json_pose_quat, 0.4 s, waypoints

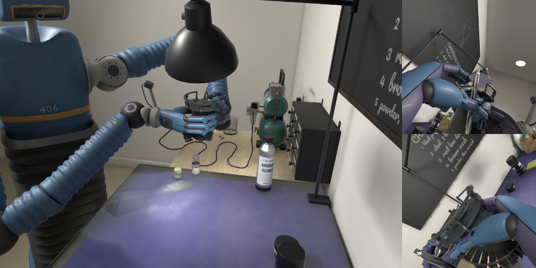R 514 424 249, 8 99 8, 98 -6 -18, 70, tips 14 -3 144, 23 86 142, 6 79 143, -11 88 138. L 463 440 251, 27 -94 20, -69 -33 -65, 60, tips 14 -9 145, 25 -82 142, 5 -85 143, -10 -36 57. Camera 1215 -58 510, -78 51 -37, 54 84 1
{"right": {"position": [0.514, 0.424, 0.249], "rotation": [0.544, -0.538, -0.415, -0.493], "gripper": 0.070, "thumb": [0.014, -0.003, 0.144], "index": [0.023, 0.086, 0.142], "middle": [0.006, 0.079, 0.143], "ring": [-0.011, 0.088, 0.138]}, "left": {"position": [0.463, 0.440, 0.251], "rotation": [0.219, 0.338, -0.534, 0.743], "gripper": 0.060, "thumb": [0.014, -0.009, 0.145], "index": [0.025, -0.082, 0.142], "middle": [0.005, -0.085, 0.143], "ring": [-0.010, -0.036, 0.057]}}

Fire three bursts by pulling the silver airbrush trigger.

{"right": {"position": [0.511, 0.440, 0.246], "rotation": [0.547, -0.536, -0.415, -0.492], "gripper": 0.054, "thumb": [0.015, 0.017, 0.146], "index": [0.022, 0.070, 0.141], "middle": [0.006, 0.075, 0.142], "ring": [-0.011, 0.082, 0.137]}, "left": {"rotation": [0.219, 0.338, -0.534, 0.744], "gripper": 0.045, "thumb": [0.017, -0.046, 0.144], "index": [0.020, -0.056, 0.136], "middle": [0.006, -0.058, 0.135]}}
